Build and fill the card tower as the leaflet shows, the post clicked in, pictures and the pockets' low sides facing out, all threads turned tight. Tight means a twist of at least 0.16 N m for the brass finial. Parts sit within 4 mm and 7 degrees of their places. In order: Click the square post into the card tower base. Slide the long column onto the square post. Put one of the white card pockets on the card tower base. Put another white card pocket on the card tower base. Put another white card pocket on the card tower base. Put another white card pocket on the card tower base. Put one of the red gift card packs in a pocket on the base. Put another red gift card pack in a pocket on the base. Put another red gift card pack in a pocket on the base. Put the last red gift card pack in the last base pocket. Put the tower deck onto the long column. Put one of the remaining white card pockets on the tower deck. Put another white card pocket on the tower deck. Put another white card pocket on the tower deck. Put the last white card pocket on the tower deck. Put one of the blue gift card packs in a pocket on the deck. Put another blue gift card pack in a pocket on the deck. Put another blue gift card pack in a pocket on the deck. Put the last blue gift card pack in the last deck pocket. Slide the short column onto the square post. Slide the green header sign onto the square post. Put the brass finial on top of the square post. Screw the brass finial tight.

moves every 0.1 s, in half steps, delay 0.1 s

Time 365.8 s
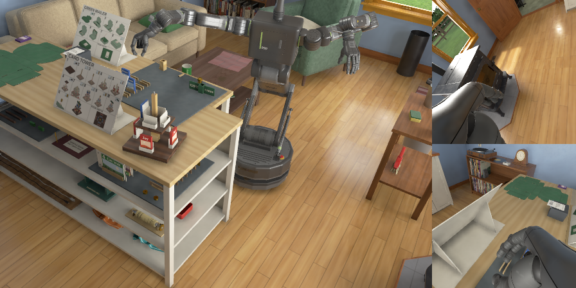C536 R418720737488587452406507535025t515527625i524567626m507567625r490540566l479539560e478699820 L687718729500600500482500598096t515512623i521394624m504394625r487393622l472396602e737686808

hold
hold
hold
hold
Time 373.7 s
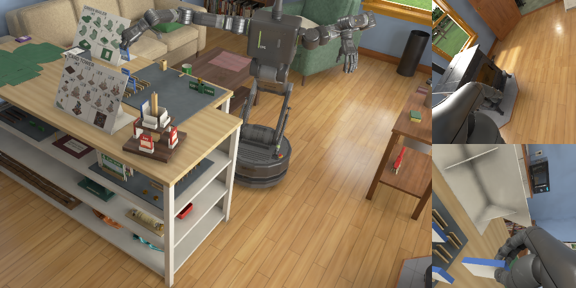C536 R398726770452581533442499418007t514535625i525557626m506558625r490542556l478542551e472704839 L686719731500600500482500598096t515512623i521394624m504394625r487393622l472396602e735686813

R576474522
R559490516
R538500509e502496519
hold
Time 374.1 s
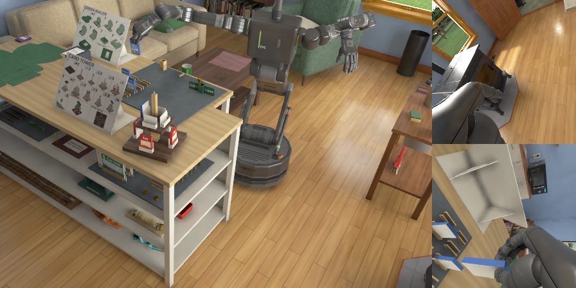C536 R412720775452581534442499418007t514535625i525557626m506558625r490542556l478542551e472705848 L686719731500600500482500598096t515512623i521394624m504394625r487393622l472396602e735686813

R504502500
hold
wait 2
B501501500
B505506500
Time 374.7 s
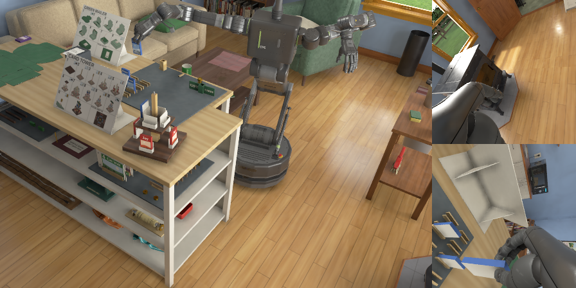C536 R413720775452581534442500419007t514535625i525557626m506558625r490542556l478542551e473704849 L686719731500600500482500598096t515512623i521394624m504394625r487393622l472396602e735686813

B512517499
B522529498
B530540497
B535546496
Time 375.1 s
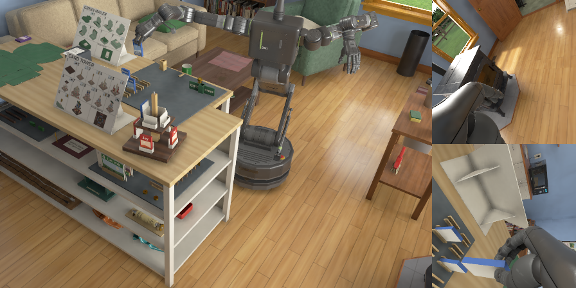C536 R416721770452581534442500419007t514535625i525557626m506558625r490542556l478542551e477704843 L690718726500600500482500598096t515512623i521394624m504394625r487393622l472396602e739686806

B537549496
B536548496
B533545497
B528538497
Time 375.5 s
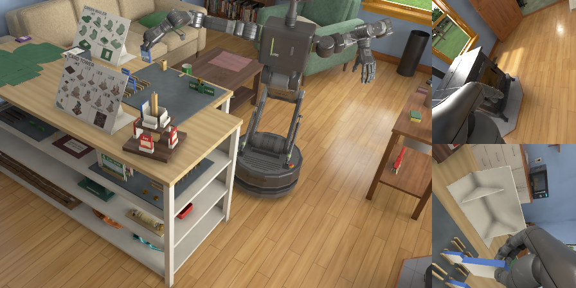C536 R428720753452581535441500419007t514535625i525557626m506558625r490542556l478542551e490704824 L701719705500600500483500599096t515512623i521394624m504394625r487393622l472396602e752686784

B521528498
B513516499
Rt503513496i498493498r500501500 B507506499
B512504499
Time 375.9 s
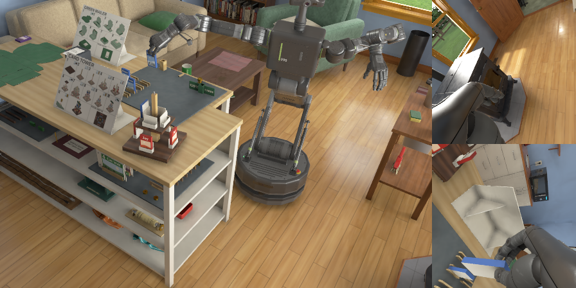C536 R438720738452581535440500420007t514535625i525557626m506558625r490542556l478542551e499704811 L711719689500600501484499599096t515512623i521394624m504394625r487393622l472396602e760686770

B525507498
B540512498
B551516497
B558518497
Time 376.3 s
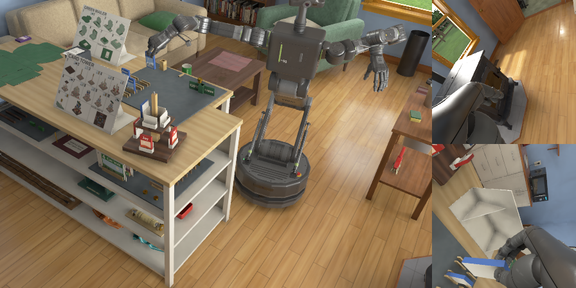C536 R436720731453581535440499420007t515535625i524557626m506558625r490543556l478542551e498704802 L709718681500600499484501599096t515512623i521394624m504394625r487393622l472396602e759686760

B560518497
B558518497
B550516497
B541513497
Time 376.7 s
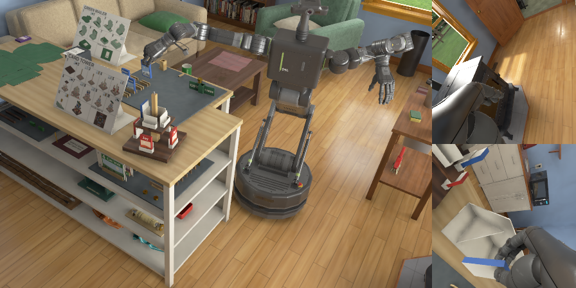C536 R434720709453581535439500420007t515535625i524557626m506558625r490543556l478542551e496704778 L707719656500600500485500599096t515512623i521394624m504394625r487393622l472396602e757686734

B528508498
B514504499
hold
hold
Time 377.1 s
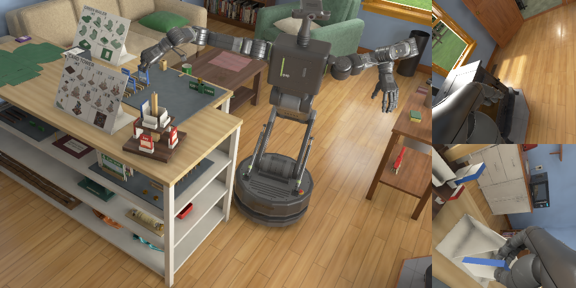C536 R433721693453581536439500421007t515535625i524557626m506558625r490543556l478542551e495704766 L704719639500600501486499599096t515512623i521394624m504394625r487393622l472396602e756686719

hold
hold
hold
hold
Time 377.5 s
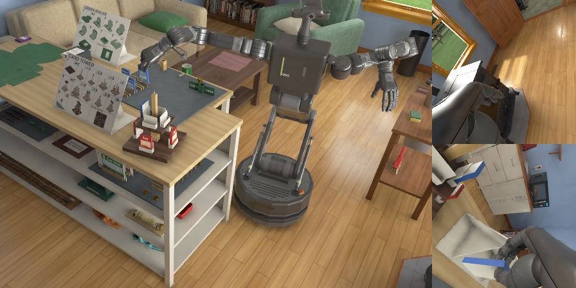C536 R433720695453581536439500421007t515535625i524557626m506558625r490543556l478542551e495704766 L705719640500600500486500599096t515512623i521394624m504394625r487393622l472396602e756686720

hold
R511498496500494500500
R521494492502486501500
R534488487502478501500
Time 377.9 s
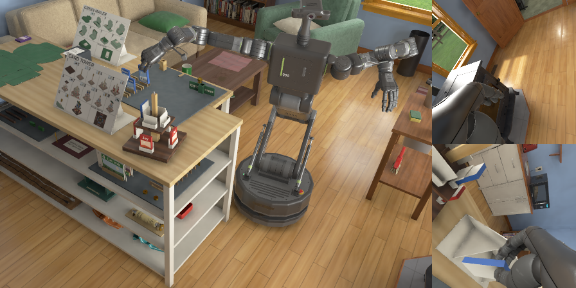C536 R434720694453581535441500419007t515535625i524557626m506558625r490543556l478542551e495704766 L704719640500600500486500599096t515512623i521394624m504394625r487393622l472396602e756686720

R545484483502470501500
R556482479502464501500
R560480479502460501500
R561478477502460501500
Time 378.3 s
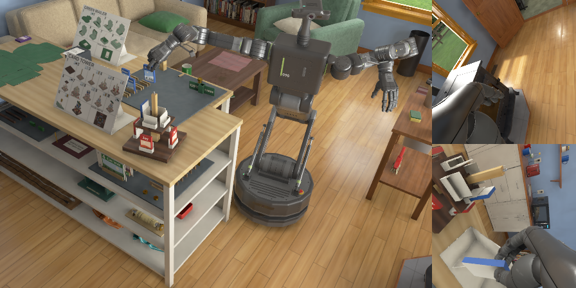C536 R443717690445580525459501409007t515535625i524557626m506558625r490543556l478542551e496705770 L704719640500600500486500599096t515512623i521394624m504394625r487393622l472396602e756686720

R557478476504460502500
R554480474504460502500
R552480473502458501500
R549478470502458501500t501513496i498492497m500495498
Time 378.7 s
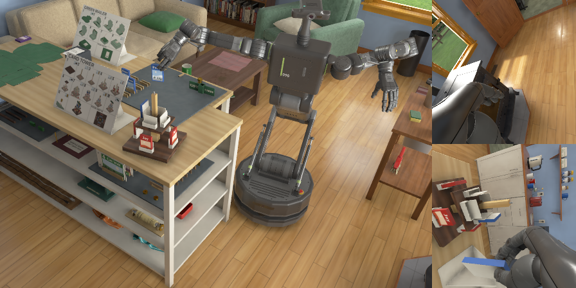C536 R454712685439579510486502401007t515535625i524557626m506558625r490543556l478542551e496706772 L705719640500600500486500599096t515512623i521394624m504394625r487393622l472396602e756686720

R545478468502458501500
R540478466501458503500
R536480464501460503500
R533480462501460503500
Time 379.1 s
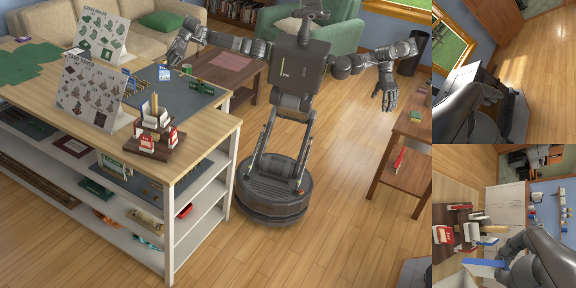C536 R463707678437578493515503401007t514535625i524557626m506558625r490543556l478542551e496705772 L705719640500600500486500599096t515512623i521394624m504394625r487393622l472396602e756686720

R527480460501458503500e499480478
R522480457501458503500e500476476
R516478455501460503500
R513478449501460503500
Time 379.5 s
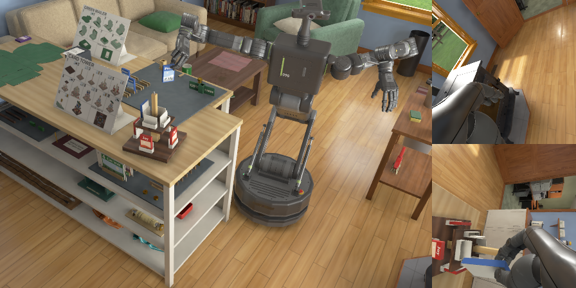C536 R468703670440577476542505409007t514535625i524557626m506558625r490543556l478542551e496702768 L704719640500600500486500599096t515512623i521394624m504394625r487393622l472396602e756686720

R507478446499458502500
R500482443499458502500
R496484441498458504500
R493492439500460504500
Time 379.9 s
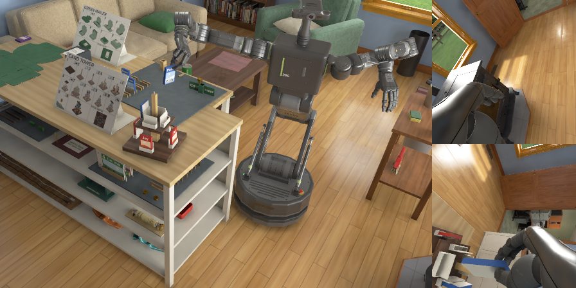C536 R470698658448576460566505425007t514535625i524557626m506558625r490543556l478542551e496697758 L705719640500600500486500599096t515512623i521394624m504394625r487393622l472396602e756686720

R491502439500460504500
R492526437498458504500
R491550439498460504500
R490580449498466504500
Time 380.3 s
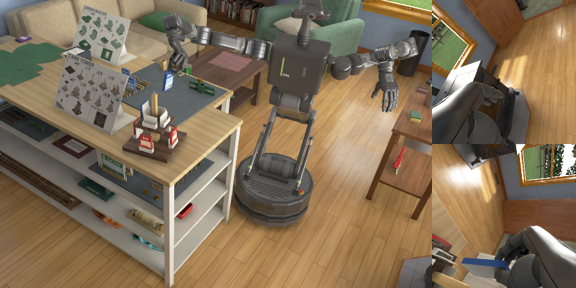C536 R469700645460575447584507446007t514535625i524557626m506558625r490543556l478542551e498695743 L705719640500600500486500599096t515512623i521394624m504394625r487393622l472396602e756686720

R492602461498474504500e503532464
R496608476499484502500
R497600488499492502500t503513496
R500578496500496500500
